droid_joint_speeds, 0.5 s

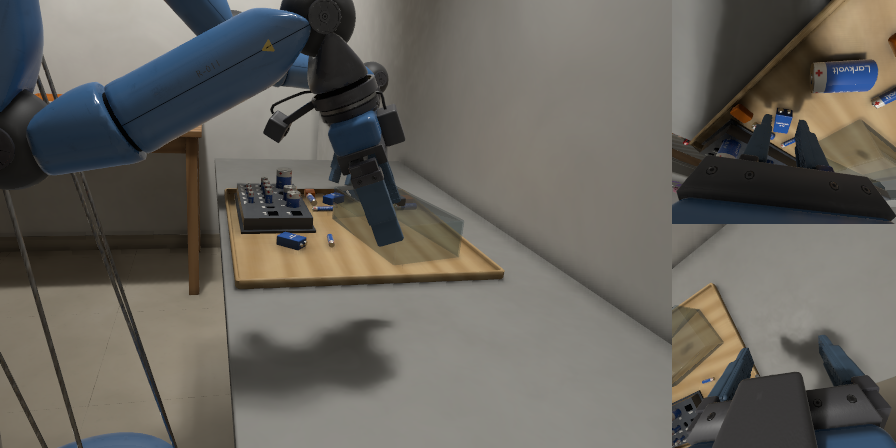R joints 1 -5 125 0 -96 18, 472 -221 938, 41 -1 -91, -29 -95 -12, 94. L joints 17 38 47 7 -103 -158, 559 332 836, -27 -21 -94, 62 -79 0, 34. Torso joints 713. Base. Camera 272 -781 1121, 23 92 -32, 97 -22 7

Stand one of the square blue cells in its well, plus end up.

[0.00, 0.00, 0.00, 0.00, 0.00, 0.00, 0.00, 0.00, 0.05, -0.21, 0.00, 0.15, -0.02, 0.64, 0.000, 0.000, 0.000, 0.000]
